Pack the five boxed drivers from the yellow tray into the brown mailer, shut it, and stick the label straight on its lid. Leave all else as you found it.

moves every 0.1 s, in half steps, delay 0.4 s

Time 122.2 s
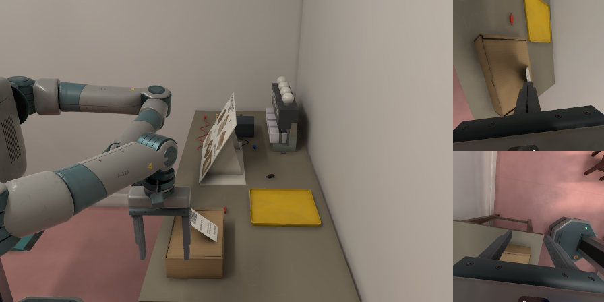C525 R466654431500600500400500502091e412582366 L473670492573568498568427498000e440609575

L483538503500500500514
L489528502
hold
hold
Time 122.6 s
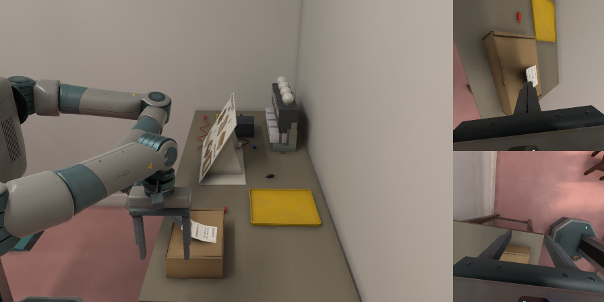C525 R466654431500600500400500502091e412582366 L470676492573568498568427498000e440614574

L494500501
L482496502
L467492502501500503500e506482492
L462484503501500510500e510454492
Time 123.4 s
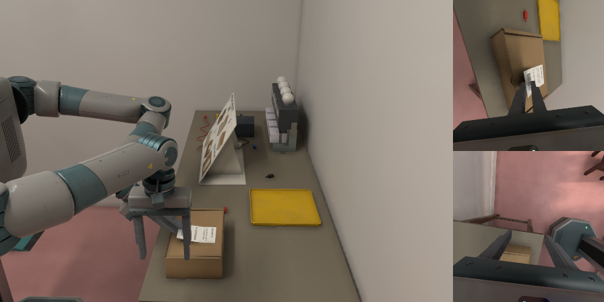C525 R466654431500600500400500502091e412582366 L466680492572569498569428498014e440615573

L540500501502500552500
L544506498501500553500
L545506497499500552500
L544508498499500552500
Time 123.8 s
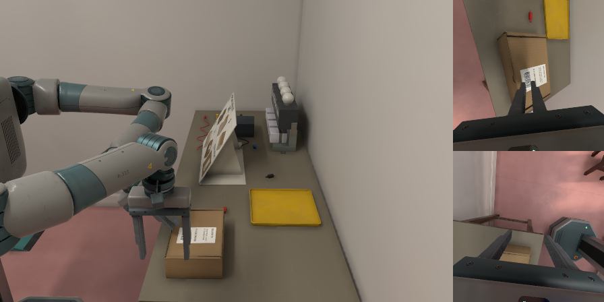C525 R466654431500600500400500502091e412582366 L466677492558582499582442498014e441607575

L544508498498500549500
L539514499499500548500
L532522499499500540500
L522530500501500532500
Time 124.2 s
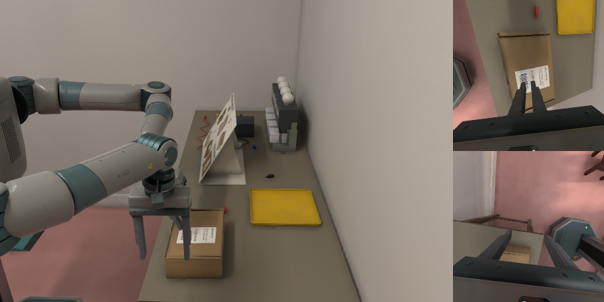C525 R466654431500600500400500502091e412582366 L473678492531595500595469497014e441604575

L512534501500500522500
L506528502
hold
hold
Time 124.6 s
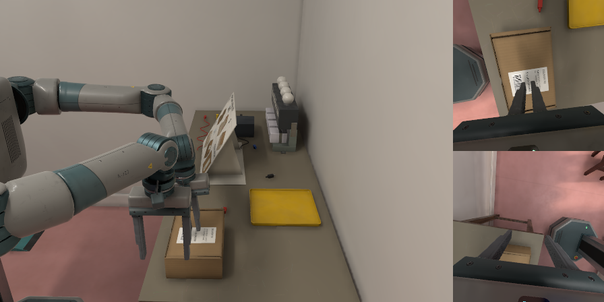C525 R466654431500600500400500502091e412582366 L479681491508600500600492497014e441606570

hold
hold
hold
hold
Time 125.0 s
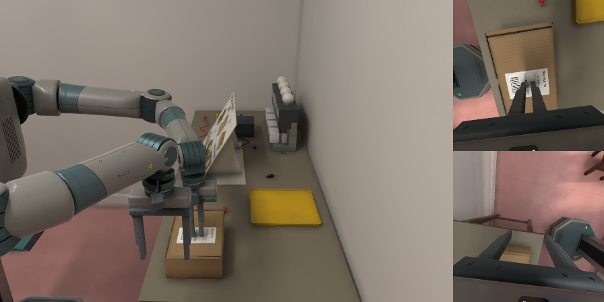C525 R466654431500600500400500502091e412582366 L480685491502600500600498498014e441609568

L498498503
L498498506
hold
hold
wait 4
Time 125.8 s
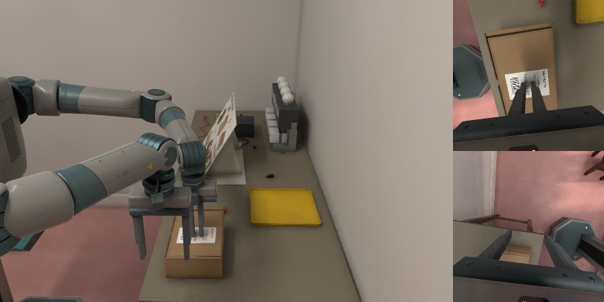C525 R466654431500600500400500502091e412582366 L480685492503600500600497498014e441609568

L497500501
hold
L497500501500500500518
L499500502
L499500502
hold
L499500502500500500518
hold
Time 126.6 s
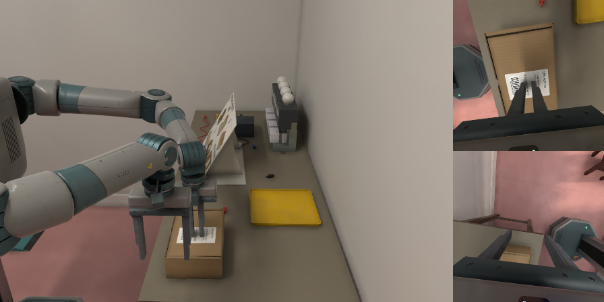C525 R466654431500600500400500502091e412582366 L480685492503600500600497498032e441609568

L499502502
hold
L499502502500500500518
L499500502
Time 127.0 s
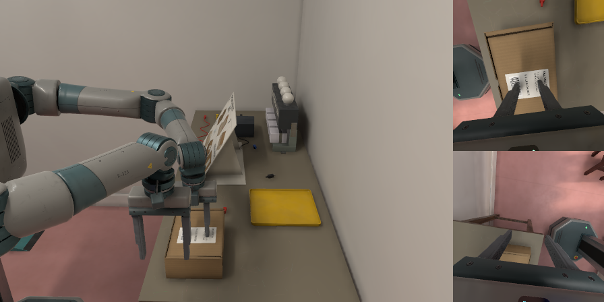C525 R466654431500600500400500502091e412582366 L480686492503600500600497498050e441609568

hold
L499502502
L499502502500500500518
hold
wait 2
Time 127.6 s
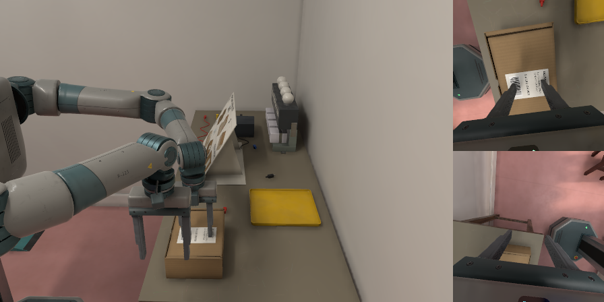C525 R466654431500600500400500502091e412582366 L480686492503600500600497497068e441609568

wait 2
L499460502
L498422503500500500525
L493386500499500497500
L482374495499500494500
L467376488499500487500
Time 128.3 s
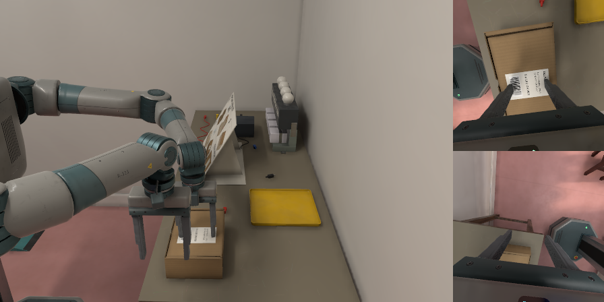C525 R466654431500600500400500502091e412582366 L480685492503600500600497497086e441609568

L457380481499500480500
L450386478499500476500
L448394477498500474500
L458422484
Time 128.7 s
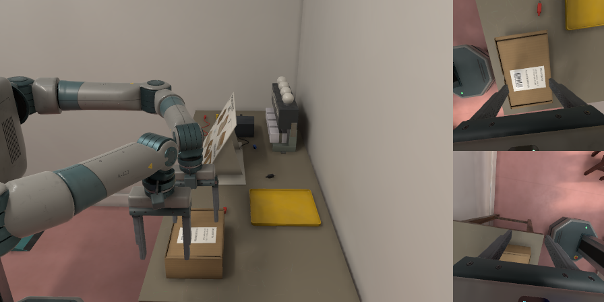C525 R466654431500600500400500502091e412582365 L478667491506600500600494498110e442598570

L474456492499500490500
hold
hold
hold
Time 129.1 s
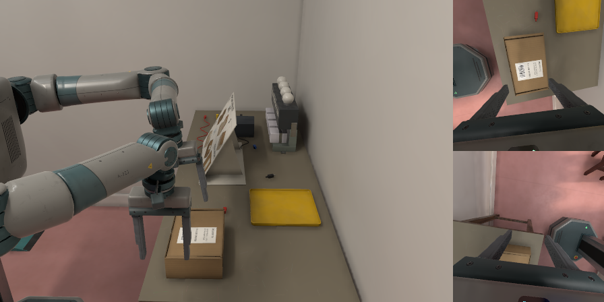C525 R466654431500600500400500502091e412582366 L471650487519598499598481498110e441587571

hold
hold
hold
L499498502
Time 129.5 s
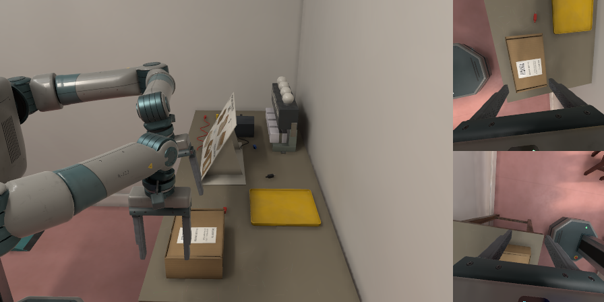C525 R466654431500600500400500502091e412582366 L470648487520598499598480498110e441586571

hold
hold
hold
hold
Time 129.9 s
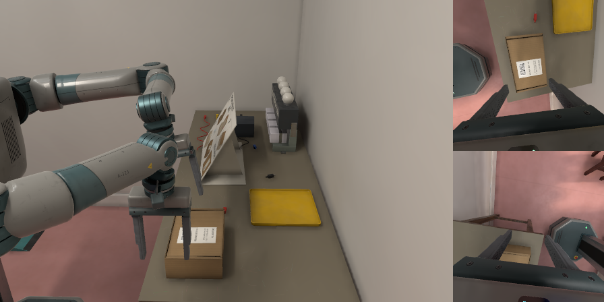C525 R466654431500600500400500502091e412582366 L470648487520598499598480498110e441586571

hold
hold
hold
hold
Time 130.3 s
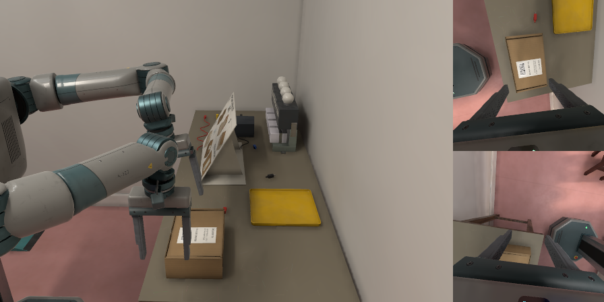C525 R466654431500600500400500502091e412582366 L470648486520598499598480498110e441586571

done
